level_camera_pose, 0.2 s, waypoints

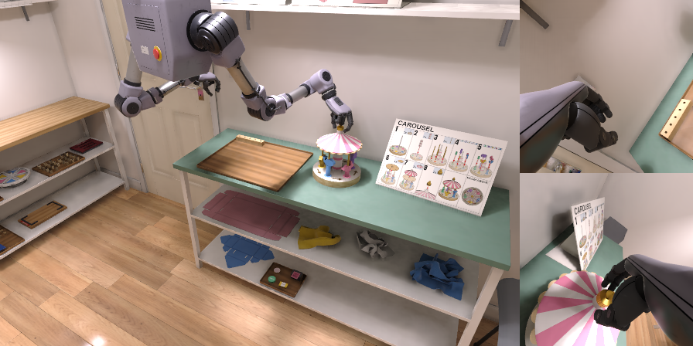R 331 638 1406, 0 100 -1, 74 0 -68, 41, tips 13 19 124, 23 74 125, 5 74 125, -12 42 60, -27 39 54. L -260 580 1776, 17 92 34, -75 35 -56, 25, tips 15 -27 124, 22 -67 125, 5 -67 125, -11 -40 66, -27 -37 59. Base. Camera 885, -2 52 85, 100 4 0
R583660601500600499574500432041t500500500i500500500m500500500r500500500l500500500 L435645694517592534425535444025t500500500i500500500m500500500r500500500l500500500 B500500500

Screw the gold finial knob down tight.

R583659601500600500574500432045t502498500i501502500m500502500r500499505l500499504 L435645694517593534425535444025t500501500m500499500
